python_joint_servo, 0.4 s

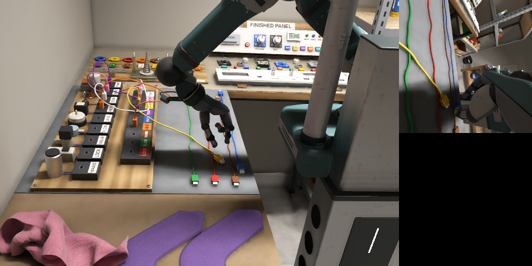R joints -86 41 98 88 137, 77 370 65, -43 -23 -87, 47 -88 0, 14, tips 15 26 124, 15 67 126, 7 44 74. Torso joints 626. Base. Camera -839 521 608, 87 -9 -49, -6 -100 6
arm.servo_j([-1.494, 0.708, 1.705, 1.530, 2.399])
arm.gripper.move(0.014)
arm.move_thumb(0.015, 0.026, 0.124)
arm.move_index(0.015, 0.067, 0.126)
arm.move_middle(0.007, 0.044, 0.074)
torso.move(0.626)
base.move(0.000, 0.000, 0.000)

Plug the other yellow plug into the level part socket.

arm.servo_j([-1.485, 0.734, 1.697, 1.513, 2.399])
arm.move_thumb(0.014, 0.027, 0.124)
